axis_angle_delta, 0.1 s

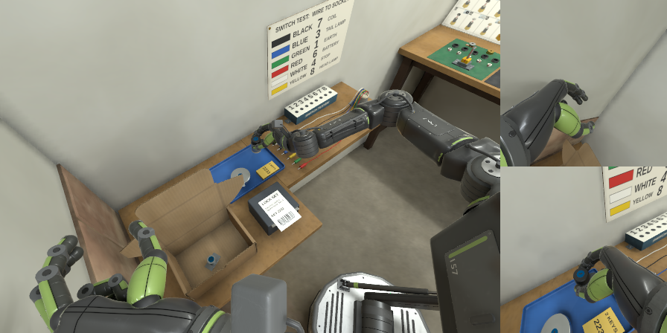R 600 -397 95, 76 13 -64, 16 -99 0, 34, tips 14 24 124, 23 69 125, 6 77 126, -10 42 56, -22 41 51. L 604 127 512, 70 -67 -26, -72 -65 -24, 46, tips 15 -16 124, 24 -77 125, 6 -77 125, -10 -40 66, -21 -39 60. Base. Camera 416 167 758, 21 -55 -81, -96 -27 -7

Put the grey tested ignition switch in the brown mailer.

right position: -1.8 3.0 2.9; rotation: 0.01 -0.02 1.00 3.5; gripper: 1.9; thumb: 0.2 1.9 -0.5; index: 0.0 -0.5 -0.2; middle: -0.1 -1.4 -0.4; ring: 0.0 0.0 0.0; little: 0.1 -0.1 0.1
left position: -0.1 0.1 0.0; rotation: 0.35 0.89 0.29 0.1; thumb: 0.0 0.0 0.0; index: 0.0 0.0 0.0; middle: 0.0 0.0 0.0; ring: 0.0 0.0 0.0; little: 0.0 0.0 -0.1
base: 0.0 0.0 0.0
